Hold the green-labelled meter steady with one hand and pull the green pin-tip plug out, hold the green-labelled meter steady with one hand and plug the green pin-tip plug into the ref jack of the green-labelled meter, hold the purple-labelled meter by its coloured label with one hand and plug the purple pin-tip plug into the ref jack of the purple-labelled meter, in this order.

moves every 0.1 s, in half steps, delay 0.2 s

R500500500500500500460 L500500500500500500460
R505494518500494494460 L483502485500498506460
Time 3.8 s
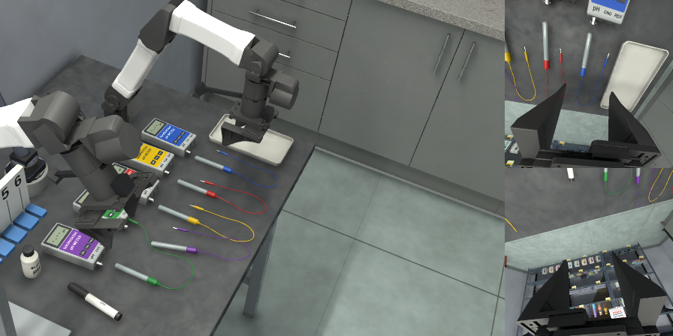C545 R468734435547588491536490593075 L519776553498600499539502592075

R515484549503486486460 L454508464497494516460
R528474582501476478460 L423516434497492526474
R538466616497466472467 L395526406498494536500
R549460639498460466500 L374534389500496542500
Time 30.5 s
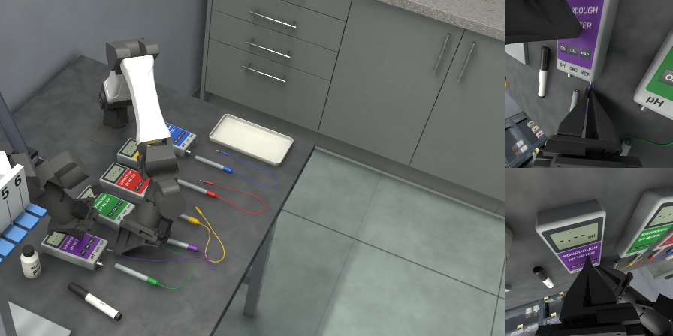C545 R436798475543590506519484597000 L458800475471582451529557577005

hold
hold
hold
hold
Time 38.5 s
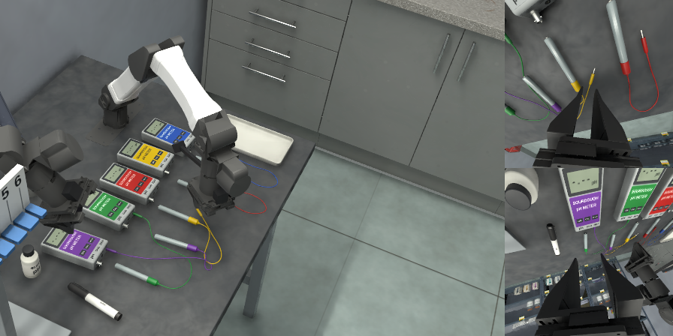C545 R438772467547588511519479596040 L503795510500600495586502551021

hold
L512510507500504496500
L516500501496504492500
L516506505
L514518509
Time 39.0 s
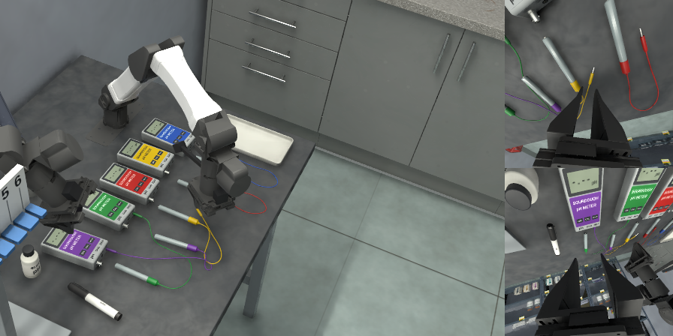C545 R438772467547588511519479596040 L504795510501600495586502550021

L507540514502502496500
L503558520506502500500
L505552514506502500500
L510544509
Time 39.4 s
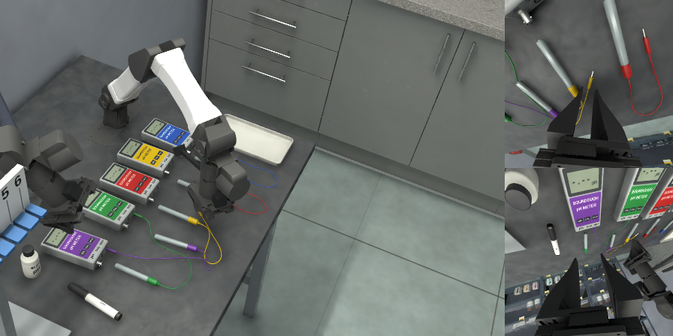C545 R438771467547588511519479596040 L503800511500600496587502550021

L510542507
L507544510506500500500
L503544514
hold
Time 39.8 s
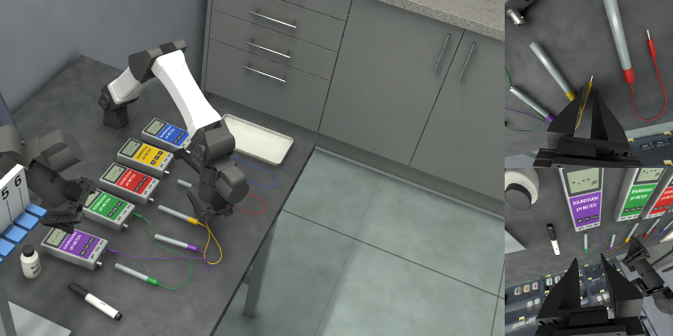C545 R438771467547588511519479596040 L503802511501600495587501550021

hold
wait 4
L503528514506500500479
hold
hold
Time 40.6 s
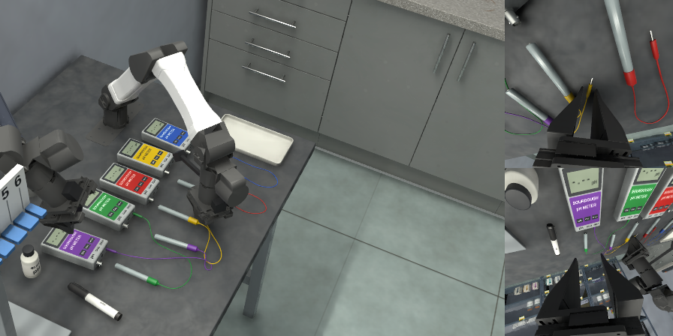C545 R438771467547588511519479596040 L503803511501600496587501550021

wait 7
L502492506502484498500
L502462502496466494500
L500462504496450494500
L500468506496438494500
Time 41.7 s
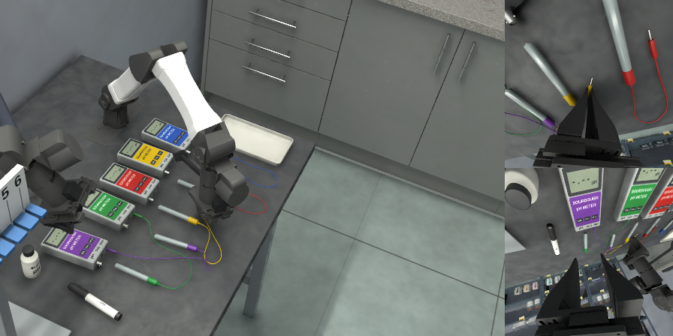C545 R438771467547588511519478596040 L504803511502600496586501550005

L500472508496432494500
L501478512496428496500
L499484514498426496500
L501488512498428496500
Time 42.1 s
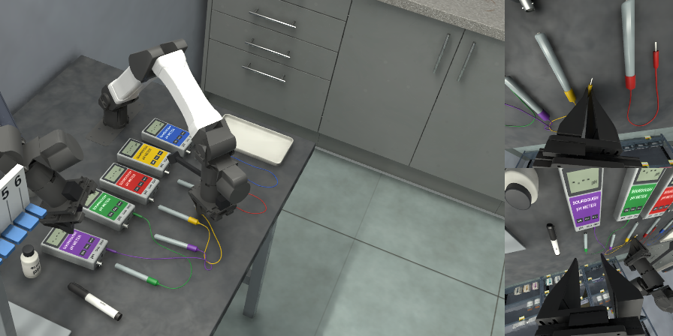C545 R438771467547588511519478596040 L503801511504600495573501568005

L503486510498432494500
L508486506496438494500
L508488506496450494500
L508496508496460494500
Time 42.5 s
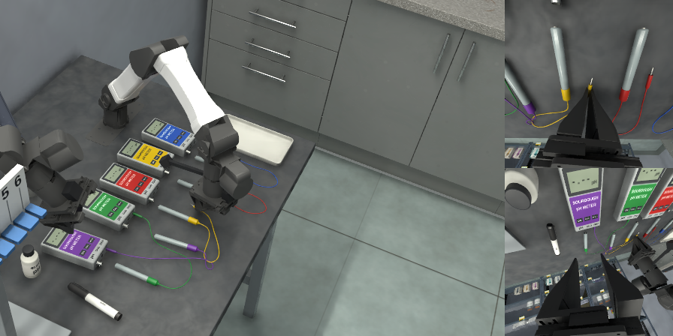C545 R438771467547588511519478596040 L502802513503600498550500586005

L503514512502472498500
L499528512506482500513
L501526510
hold
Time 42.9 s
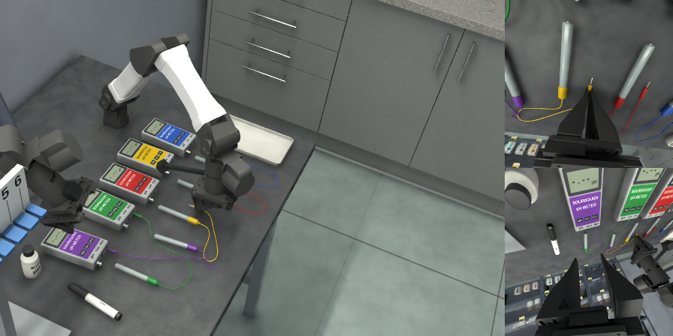C545 R438771467547588511519478596040 L502803514503600499536500593005

L500524502502494500500
hold
hold
hold
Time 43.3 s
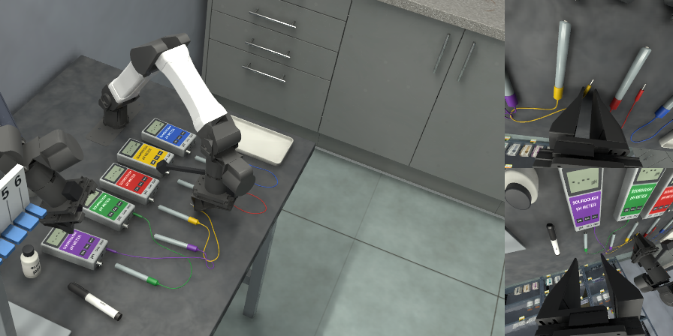C545 R438771467547588511519478596040 L502803515503600501534498594018

hold
hold
hold
hold
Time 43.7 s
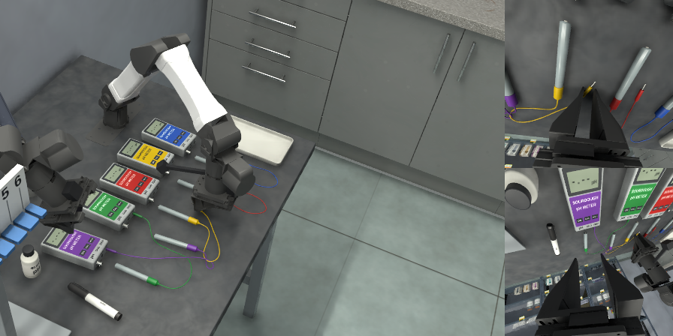C545 R438771467547588511519478596040 L502803515503600501534498594018

hold
hold
L497470510502502500500
L493422522502508502500
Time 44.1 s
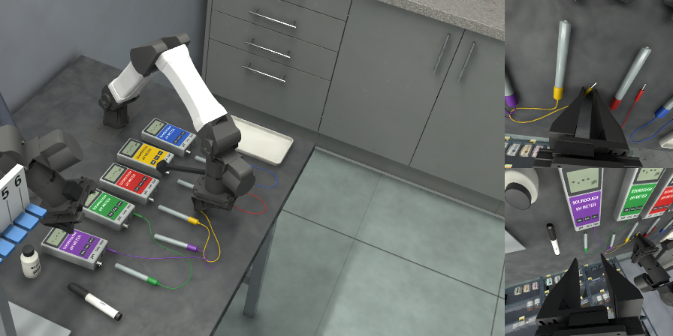C545 R438771467547588511519478596040 L502803515503600501534498594018

L485390551502512504500
L480364581500512506522
L484354605494508502500
L490362620492502500500
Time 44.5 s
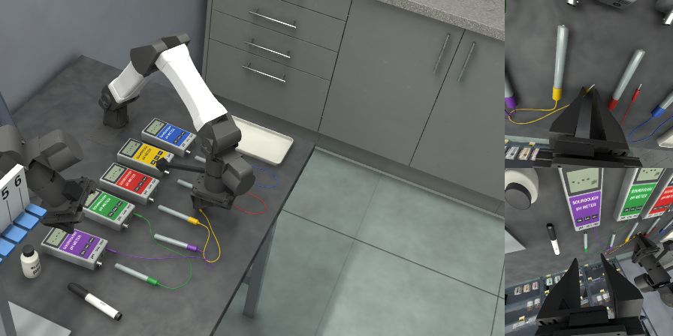C545 R438771467547588511519478596040 L501799518501600503536497593018

L486396615496500502500
L481434597500500506500
L479466565
hold
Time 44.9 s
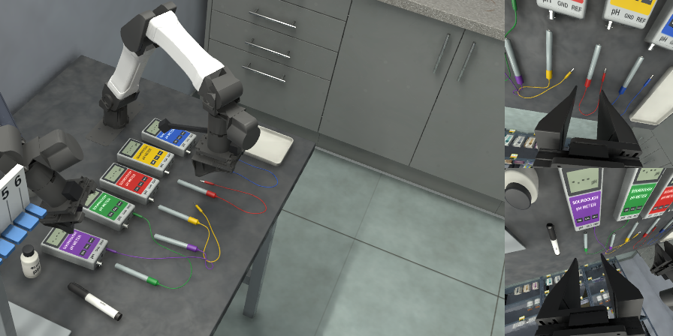C545 R438771467547588511519478596040 L502780532505600498534500594040

hold
hold
L499514474494522500481
L511538443490540495500
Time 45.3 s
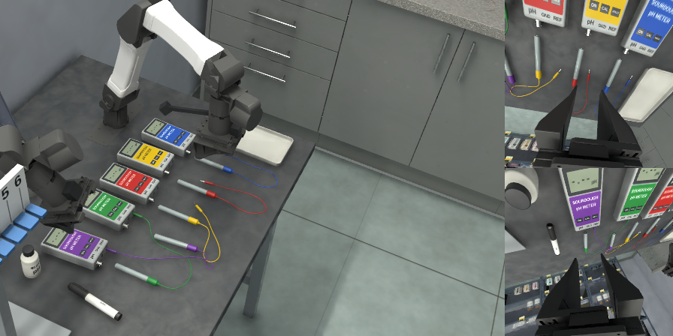C545 R438771467547588511519478596040 L501778537503600500534499594040

L517560411490560495500
L518582385492574498500
L517596371492578502500
L519590371492576502500
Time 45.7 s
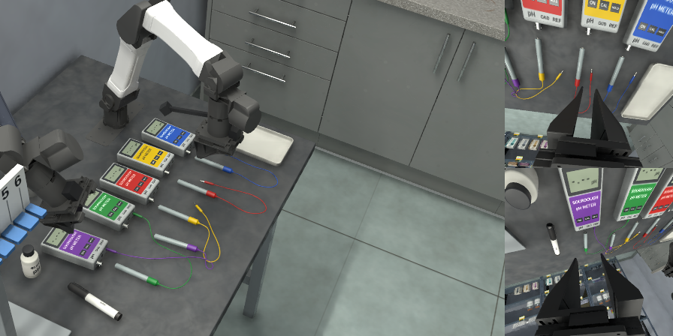C545 R438771467547588511519478596040 L501781533503600498547500588021

L516574389490562499500
L513556411492548500500
L509536440492534500500
hold
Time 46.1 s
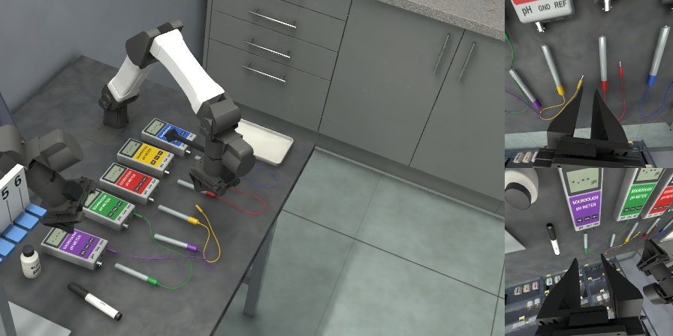C545 R438771467547588511519478596040 L502794516501600497572502569021

hold
L507506484496508500500
hold
hold
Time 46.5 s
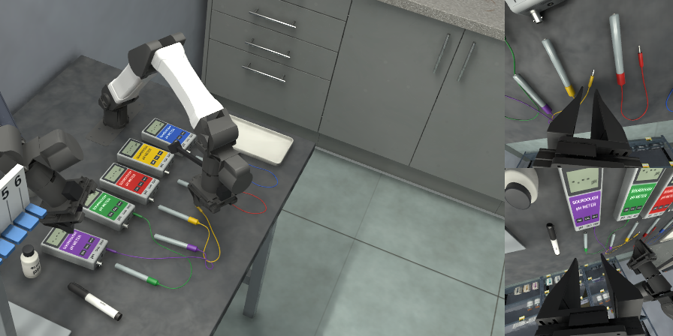C545 R438771467547588511519478596040 L503796512501600496579502562021

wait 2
L512502497496502496500
L518504505496498492500
L513526513500494494500
L505552518506492498500
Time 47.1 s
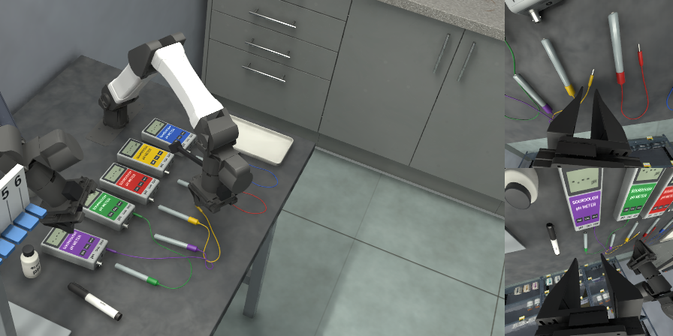C545 R438771467547588511519478596040 L503796512501600495579502561021

L501558520508492502500
L503550516
L508542508
L508540506
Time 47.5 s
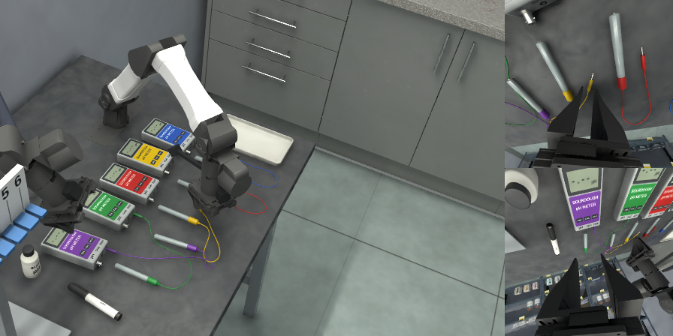C545 R438771467547588511519478596040 L503800514501600497578501562021

L504542508506494500500
L501542512
L499540514508496502500
hold
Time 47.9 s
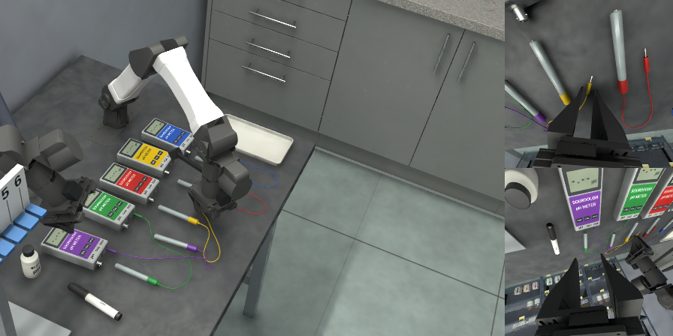C545 R438771467547588511519478596040 L503803514502600496578501563021

L499534514508496502500
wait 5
L499532514508496502479
hold
hold
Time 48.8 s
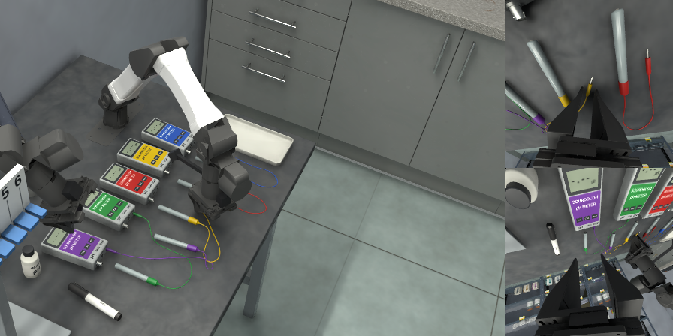C545 R438771467547588511519478596040 L504803514502600496577501563019

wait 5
L500514506508482502500
L502498502508466500500
L504494496508452500500
L507494488508440500500
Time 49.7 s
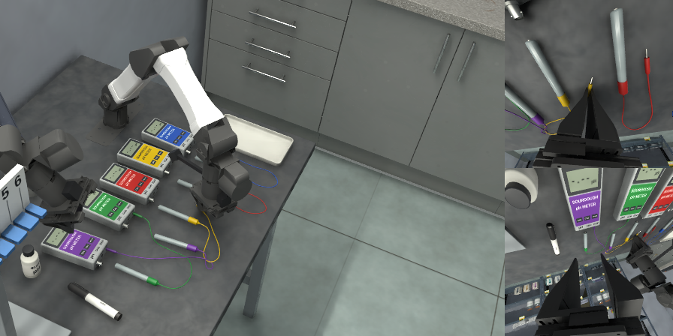C545 R438771467547587511519478596040 L504803514502600496577500564005

L513498485506434500500
L517504485506430500500
L517510487506432500500
L519514489506438500500
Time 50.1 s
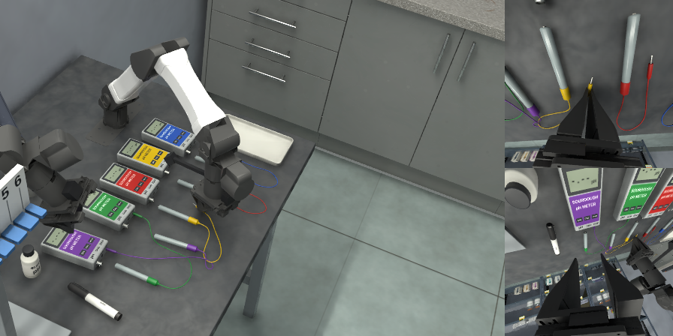C545 R438771467547587511519478596040 L504801511503600498558500581005

L512524493506450500500
L508534500506462500500
L506536504
L506532506506482500510
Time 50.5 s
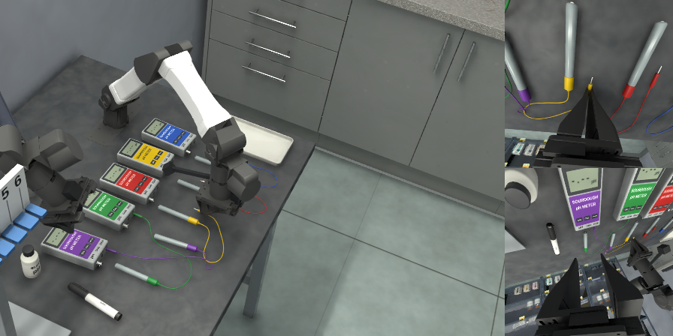C545 R438771467547587511519478596040 L506802510503600499540500592005

hold
hold
hold
hold
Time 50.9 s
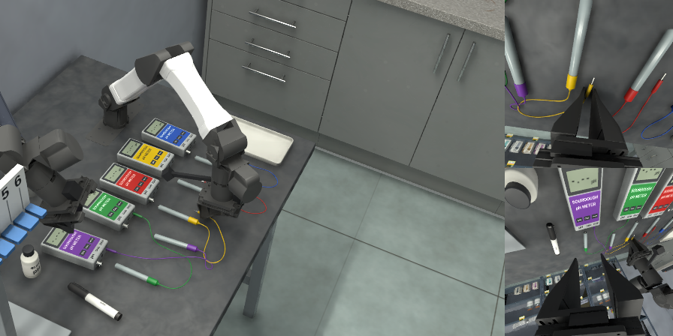C545 R438771467547587511519478596040 L506803509504600499533500594015

hold
hold
hold
hold
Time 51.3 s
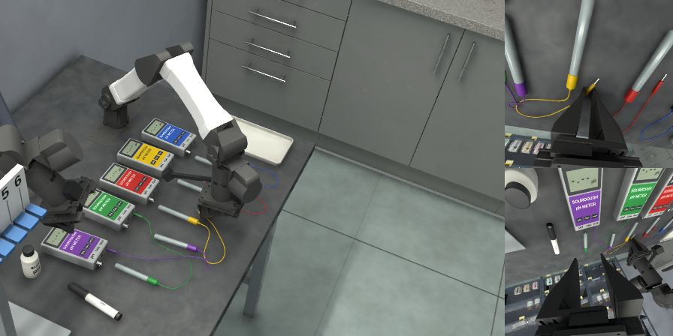C545 R438771467547587511519478596040 L506803509504600499532500595015

hold
L503476516504502500500
L505432522502508498500
L496404542500510500500
L491384562498510502525
L489376588494508502500
L486380609
